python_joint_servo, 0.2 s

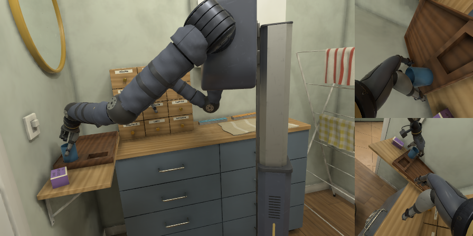R joints 12 14 -6 121 31 -95 -15, 472 -170 174, 0 0 -100, 82 58 0, 96, tips 15 -12 123, 21 106 124, 4 106 125, -13 107 122, -28 104 102. L joints 50 8 -43 49 39 -43 -43, 734 94 79, 36 24 -90, -55 84 0, 96, tips 15 11 123, 24 -103 125, 6 -104 125, -10 -40 63, -21 -39 59. Torso joints 882. Base. Camera -14 828 419, 29 -92 -25, -96 -28 -9
right.servo_j([0.207, 0.246, -0.100, 2.119, 0.543, -1.659, -0.254])
right.gripper.move(0.096)
right.move_thumb(0.015, -0.012, 0.123)
right.move_index(0.021, 0.106, 0.124)
right.move_middle(0.004, 0.106, 0.125)
right.move_ring(-0.013, 0.107, 0.122)
right.move_little(-0.028, 0.104, 0.102)
left.servo_j([0.871, 0.142, -0.745, 0.848, 0.673, -0.758, -0.745])
left.gripper.move(0.096)
left.move_thumb(0.015, 0.011, 0.123)
left.move_index(0.024, -0.103, 0.125)
left.move_middle(0.006, -0.104, 0.125)
left.move_ring(-0.010, -0.040, 0.063)
left.move_little(-0.021, -0.039, 0.059)
torso.move(0.882)
base.move(0.000, 0.000, 0.000)

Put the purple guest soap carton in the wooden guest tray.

left.servo_j([0.871, 0.142, -0.745, 0.850, 0.671, -0.760, -0.743])
left.move_thumb(0.015, 0.010, 0.123)
left.move_ring(-0.010, -0.040, 0.065)
